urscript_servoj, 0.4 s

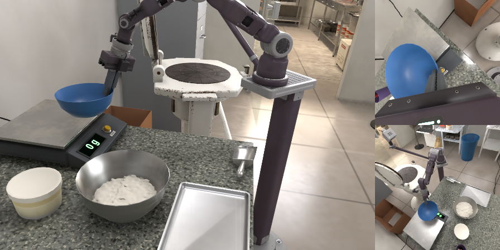R joints 17 56 -16 70 22 38 40, 616 -284 180, 30 -13 -95, -94 -21 -27, 3. Camera 965 704 591, -51 -72 -46, -83 56 5
servoj([0.3021, 0.9731, -0.2766, 1.2189, 0.3757, 0.6607, 0.6912])
rq_move(249)

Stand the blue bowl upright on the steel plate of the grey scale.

servoj([0.3460, 1.2045, -0.3320, 0.7984, 0.3319, 0.8255, 0.9723])
rq_move(254)
